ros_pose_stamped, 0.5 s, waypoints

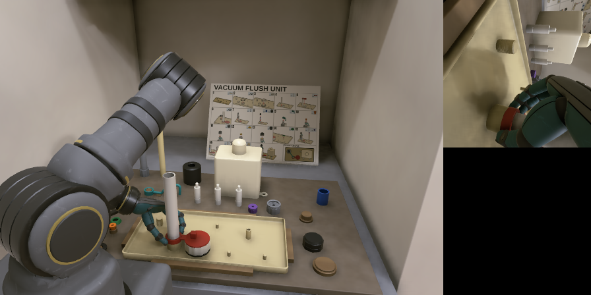R 365 -40 53, -35 -60 -71, 86 -51 0, 32, tips 13 16 104, 18 60 105, 3 61 105. Base. Camera -222 -237 541, 91 12 -40, 13 -99 0
pose: {position: {x: 0.3648, y: -0.0405, z: 0.0527}, orientation: {x: 0.803, y: 0.460, z: -0.328, w: 0.188}}
gripper: {position: 0.0316}
thumb: {thumb_x: 0.0128, thumb_y: 0.0164, thumb_z: 0.1045}
index: {index_x: 0.0177, index_y: 0.0599, index_z: 0.1053}
middle: {middle_x: 0.0034, middle_y: 0.0613, middle_z: 0.1050}
base: {forward: 0.0000, left: 0.0000, turn_left: 0.000}

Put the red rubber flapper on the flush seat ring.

pose: {position: {x: 0.3653, y: -0.0399, z: 0.0534}, orientation: {x: 0.803, y: 0.461, z: -0.328, w: 0.189}}
gripper: {position: 0.0372}
thumb: {thumb_x: 0.0126, thumb_y: 0.0133, thumb_z: 0.1046}
index: {index_x: 0.0179, index_y: 0.0634, index_z: 0.1054}
middle: {middle_x: 0.0033, middle_y: 0.0647, middle_z: 0.1053}
